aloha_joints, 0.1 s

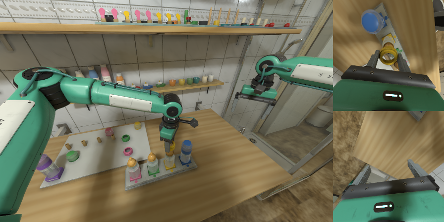R joints 132 54 -122 96 -67 90 -117, 580 -365 1167, 0 0 -100, 47 88 0, 110. L joints 110 18 -105 107 106 -77 155, 487 -6 1047, 0 1 -100, -94 34 1, 53. Torso joints 648. Base. Camera 144 -1 1459, 83 2 -55, 3 -100 0
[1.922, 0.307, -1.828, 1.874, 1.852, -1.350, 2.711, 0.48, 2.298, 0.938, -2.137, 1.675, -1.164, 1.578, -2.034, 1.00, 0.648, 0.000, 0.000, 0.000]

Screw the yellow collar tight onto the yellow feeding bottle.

[1.887, 0.301, -1.854, 1.889, 1.800, -1.310, 2.745, 0.37, 2.299, 0.939, -2.137, 1.677, -1.164, 1.579, -2.033, 1.00, 0.649, 0.000, 0.000, 0.000]
